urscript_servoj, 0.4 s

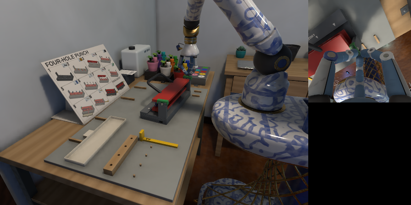R joints -24 39 -75 119 46 59 82, 378 -214 139, 0 0 -100, -92 -39 0, 6, tips 0 -12 143, 9 6 142, -8 5 142. Torso joints 521. Base. Camera 209 743 453, 32 -83 -45, -94 -34 -3
servoj([-0.4205, 0.6890, -1.3099, 2.0727, 0.7975, 1.0345, 1.4365])
rq_move(245)
set_thumb([0.000, -0.012, 0.143])
set_index([0.009, 0.006, 0.142])
set_middle([-0.008, 0.005, 0.142])
set_torso([0.521])
set_base([0.000, 0.000, 0.0000])

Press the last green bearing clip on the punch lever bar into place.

rq_move(219)
set_thumb([0.000, -0.018, 0.147])
set_index([0.015, 0.009, 0.147])
set_middle([-0.015, 0.009, 0.147])
set_base([0.000, 0.000, 0.0002])
